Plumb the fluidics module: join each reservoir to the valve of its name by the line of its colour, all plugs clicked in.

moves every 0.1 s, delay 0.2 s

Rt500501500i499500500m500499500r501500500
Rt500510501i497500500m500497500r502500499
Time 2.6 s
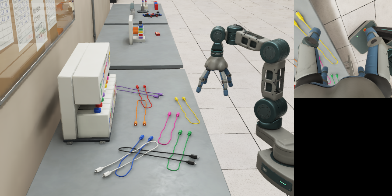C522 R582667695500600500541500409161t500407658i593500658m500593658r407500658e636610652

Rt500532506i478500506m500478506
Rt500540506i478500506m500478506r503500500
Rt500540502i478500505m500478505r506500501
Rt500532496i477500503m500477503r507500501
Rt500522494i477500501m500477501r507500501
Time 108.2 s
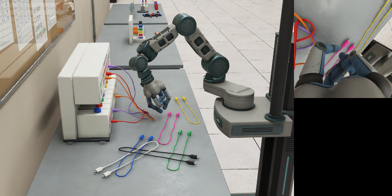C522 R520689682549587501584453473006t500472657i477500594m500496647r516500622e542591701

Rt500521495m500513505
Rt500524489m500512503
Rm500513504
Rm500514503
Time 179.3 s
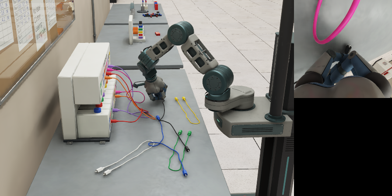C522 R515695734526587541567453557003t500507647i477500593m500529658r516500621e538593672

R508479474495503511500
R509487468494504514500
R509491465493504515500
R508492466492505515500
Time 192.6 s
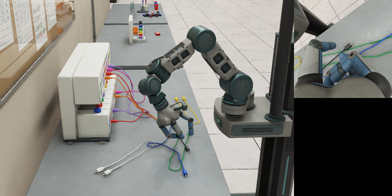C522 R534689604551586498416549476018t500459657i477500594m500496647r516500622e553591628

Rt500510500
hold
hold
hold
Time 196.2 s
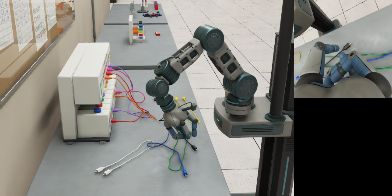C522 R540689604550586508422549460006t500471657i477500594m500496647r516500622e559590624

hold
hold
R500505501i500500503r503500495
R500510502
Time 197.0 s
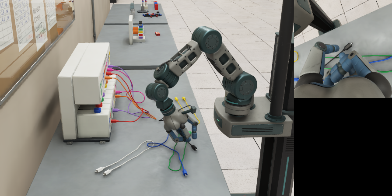C522 R541695606551586508423549460006t500471657i477500594m500496647r516500622e556592623

R500510500
R500506500
R500503500
hold
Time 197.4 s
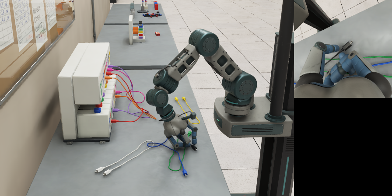C522 R541700606550586508422549460006t500471657i477500594m500496646r516500622e554594622

hold
Rt500504501
hold
Rt500510496
Rt500511496
Rt500511496
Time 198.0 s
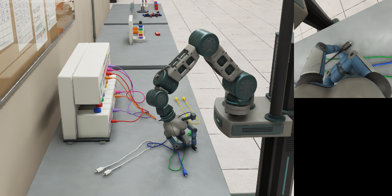C522 R541700605550586508422549460002t500475658i477500594m500495646r516500622e554594622

Rt500510495
Rt500510495
hold
Rm500500501
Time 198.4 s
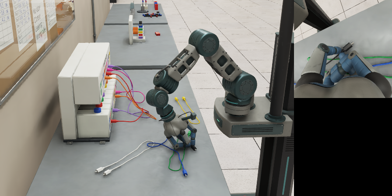C522 R541700606550586508422549460000t500481655i477500594m500496646r516500622e554594622

Rm500499501
hold
hold
hold
hold
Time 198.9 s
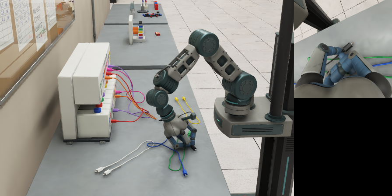C522 R541700606551586508422549460000t500481655i477500594m500496646r516500622e554594622

R500496500500501500500
R500491501500502502500
R500486503501503506500m500501500
R500483504501506510500t500509496
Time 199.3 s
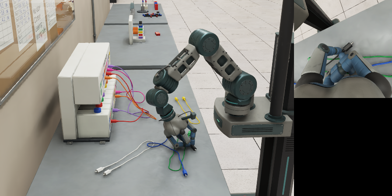C522 R541698606550586507421549462000t500482655i477500594m500496647r516500622e556592623

R500483505502508512500
R500484505502509513500
R500485505501509514500t500509495
R500485505501509514500m500497500
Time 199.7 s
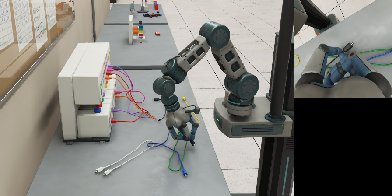C522 R540691607535593505411535472000t500483655i477500594m500497646r516500623e569585626

R500488504501507511500
R500492502501505507500
R500496501500503504500
hold
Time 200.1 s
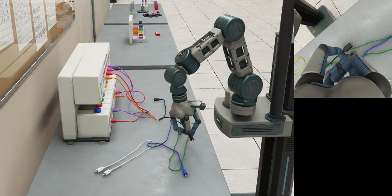C522 R540686609520598503404520482000t500483655i477500594m500497647r516500623e581580628

R500500500
hold
hold
hold
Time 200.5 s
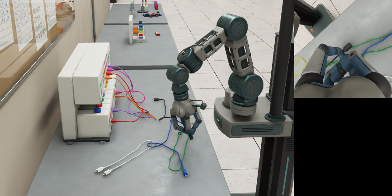C522 R540686609518598502403518483000t500483655i477500594m500497647r516500623e582580629

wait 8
R500499501i499500505m500499500r506500490
R498496504501501500500r507500489
R495490508501504501500i499500504m500499499
R489480515501508503500t500510495
R485472522501511504500m500498499
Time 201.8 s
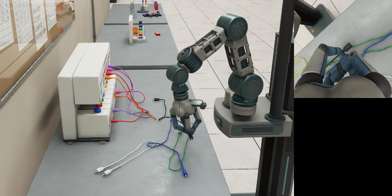C522 R539685610518598503403519484000t500483655i477500594m500497647r516500622e583579629

R482466528501513505500m500497499
R480463530502514505500m500496499
R480463534502515505500
R481467537501516506500
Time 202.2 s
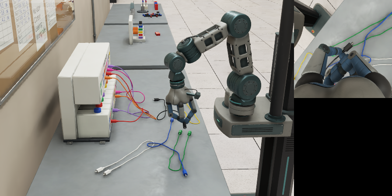C522 R532672620512599502401512501000t500483655i477500594m500497647r516500622e589577634

R482471542501516506500
R483475545501516505500
R485481547500516505500
R487485550500516505500
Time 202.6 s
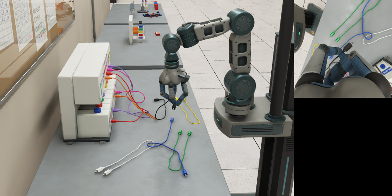C522 R524658637504600501403503525000t500483655i477500594m500497647r516500622e592576638

R488488551500515506500
R488490552499515506500
R489491552499515505500
R488491553499515505500
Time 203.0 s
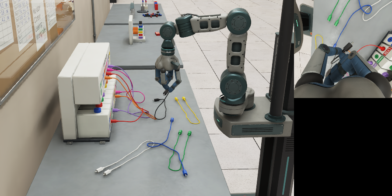C522 R519652659495600500412496547000t500483655i477500594m500497647r516500622e590576640

R488491552498515505500
R489491552498515505500
R489491553498515505500
R488491552497515506500
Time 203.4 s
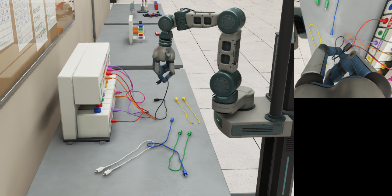C522 R514648681488599499425492566000t500483655i477500594m500497647r516500622e581576646

R486492551497516506500
R483493551496516505500
R477494548496515505500
R472496546496516506500e473508542
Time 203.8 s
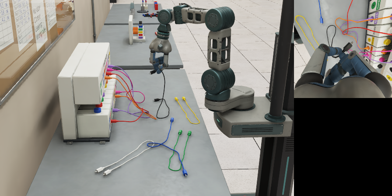C522 R508644704480598499443490582000t500483655i477500594m500497647r516500622e570576659

R467498541495516506500
R463500536495515506500
R458501534495515506500
R456502531495514506500
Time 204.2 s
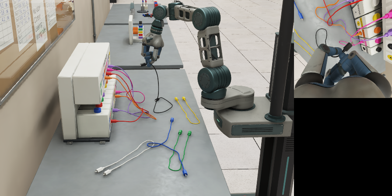C522 R495642723473596498465492593000t500483655i477500594m500497647r516500622e559580678

R456502527495513506500
R457504525495512506500
R463509517497509504500
R469512507498504502500
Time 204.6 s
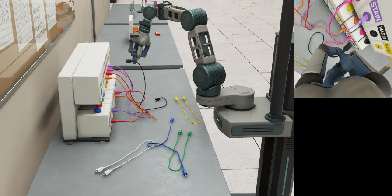C522 R477643736465594497485498599000t500483655i477500594m500497647r516500622e548585695

R476511500
R482508499
R490503499501500501500
R495500499
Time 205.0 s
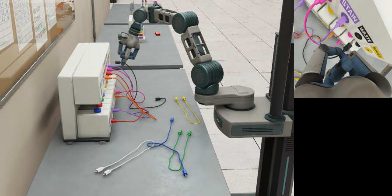C522 R465648740463593496491501600000t500483655i477500594m500497647r516500622e542589700

R498499499
R499500500500500501500
hold
hold
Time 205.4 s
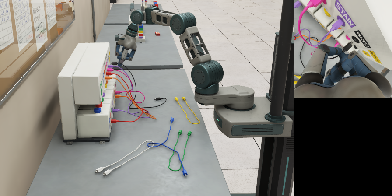C522 R462648740462593497491500600000t500483655i477500594m500497647r516500622e541589700

R498498499
R495497499
R493498500
R492499500
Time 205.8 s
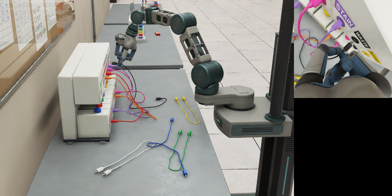C522 R462648739462592497491500600000t500483655i477500594m500497647r516500622e541589700

R493498500500501500500
R493497499
R491498497
R490499497m500500499
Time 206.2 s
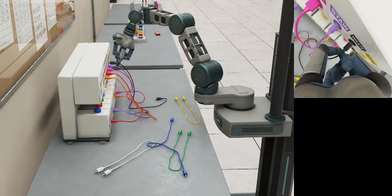C522 R459647740462593497492500600000t500483655i477500594m500497647r516500622e539590702

R491500497m500499499r507500489
hold
Rm500497499
Rm500496499
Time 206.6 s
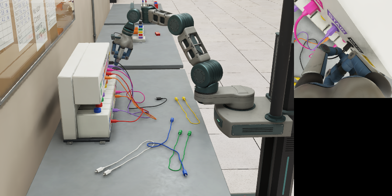C522 R458647739463593497492500600000t500484655i477500594m500497647r516500622e538590702

R495500498m500495498
R498500498m500494498
R500501498
R501501498m500499499
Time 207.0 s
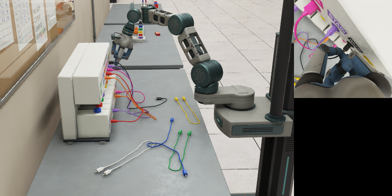C522 R458647739462593497492500600000t500483655i477500594m500497647r516500622e538590702

hold
R500500500t500509495m500499498
Rt500509495m500498498
Rt500493500m500496498
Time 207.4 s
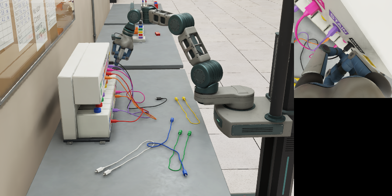C522 R458647739462592497492500600000t500485655i477500594m500498647r516500622e539590701

Rt500491498m500494497
Rm500493497
R500499499t500492499m500496499
Rt500497501m500498501
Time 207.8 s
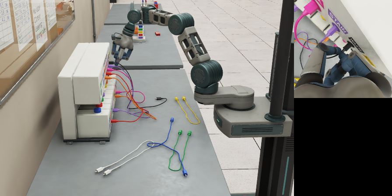C522 R458647739462592497492500600000t500478653i477500594m500494645r516500622e539590701

Rt500499502m500501502
R501499497m500502501
R501499496500499500500m500504501
Rt500499501m500502500
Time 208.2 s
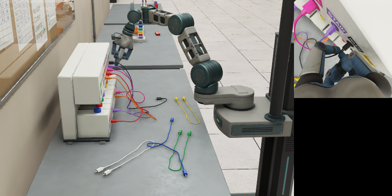C522 R458647740462592497493500600000t500477654i477500594m500495647r516500622e539590702

Rm500501500
hold
Rt500496502
Rt500495502
R501499498m500499499r508500484
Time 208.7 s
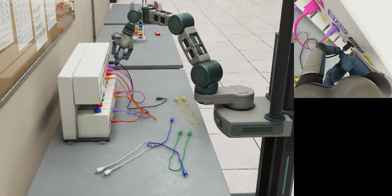C522 R458647739462592497492500600002t500477655i477500594m500497647r516500622e539590701

R504495500
R509489501
R517484501
R526482501t500499501
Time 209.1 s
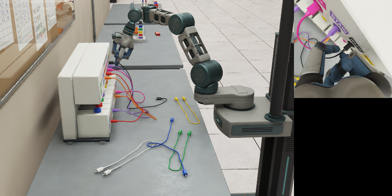C522 R460645739462592497491500600005t500474656i477500594m500497647r516500622e540589701

R538484502498500498500t500498501
R548488503495499497500r508500484
R553495505492498495500
R554503506490498494500
